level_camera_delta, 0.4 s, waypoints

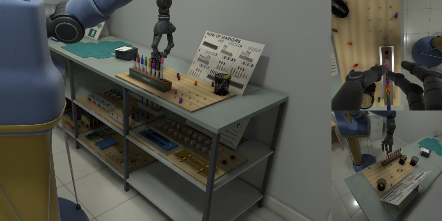R 8 457 1643, 3 100 -3, -81 0 -59, 15, tips 0 -10 177, 15 45 178, -15 10 177. Base. Camera 1462, 2 43 90, 100 -4 0

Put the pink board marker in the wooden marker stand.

R500510499500500500486t500503499i500500500m500496498 B500500500
